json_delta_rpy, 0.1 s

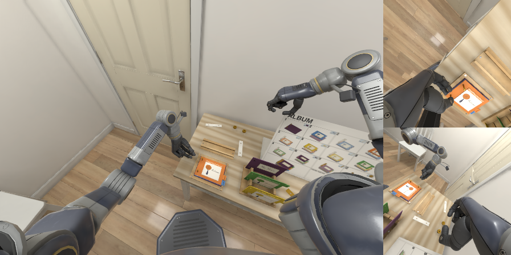R 445 -417 301, 0 0 -100, 50 87 0, 13, tips 18 27 107, 17 67 108, 6 43 74, -10 40 66, -21 38 59. L 414 -52 85, -57 -66 -49, -25 -42 87, 12, tips 15 -34 124, 23 -60 125, 6 -60 126, -10 -41 63, -22 -40 57. Base. Camera 109 -12 676, 63 -8 -77, -13 -99 0

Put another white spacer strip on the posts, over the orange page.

{"right": {"position": {"x": 0.8, "y": 0.8, "z": -1.0}, "rotation": {"roll": 0.0, "pitch": -0.2, "yaw": -0.2}, "grip": 0.15, "thumb": {"thumb_x": -0.1, "thumb_y": -2.2, "thumb_z": 0.0}, "index": {"index_x": -0.4, "index_y": 2.6, "index_z": -0.1}}, "left": {"position": {"x": 1.1, "y": 1.0, "z": 0.4}, "little": {"little_x": 0.8, "little_y": -0.2, "little_z": 0.9}}}
